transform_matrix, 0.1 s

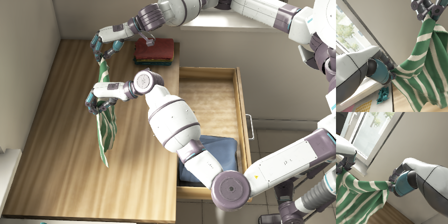R 921 -171 586, 43 0 -90, 89 15 42, 0, tips 22 53 151, 33 68 154, 5 65 152. L 924 24 501, 39 0 -92, -92 6 -39, 0, tips 24 -51 152, 30 -69 155, 6 -63 152. Base. Camera 682 1061 1618, -1 -67 -74, -100 1 1
right matrix: -0.136 0.894 0.428 0.921 0.989 0.150 0.001 -0.171 -0.063 0.423 -0.904 0.586; gripper: 0.000; thumb: 0.022 0.053 0.151; index: 0.033 0.068 0.154; middle: 0.005 0.065 0.152
left matrix: -0.060 -0.917 0.395 0.924 -0.998 0.064 -0.004 0.024 -0.022 -0.394 -0.919 0.501; gripper: 0.000; thumb: 0.024 -0.051 0.152; index: 0.030 -0.069 0.155; middle: 0.006 -0.063 0.152
base: 0.000 0.000 0.000

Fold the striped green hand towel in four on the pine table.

right matrix: -0.131 0.884 0.448 0.927 0.989 0.145 0.002 -0.172 -0.063 0.444 -0.894 0.582; thumb: 0.025 0.078 0.139; index: 0.029 0.049 0.146; middle: 0.006 0.059 0.149
left matrix: -0.060 -0.911 0.407 0.932 -0.998 0.063 -0.005 0.023 -0.021 -0.407 -0.913 0.486; thumb: 0.025 -0.079 0.139; index: 0.029 -0.046 0.145; middle: 0.007 -0.058 0.149
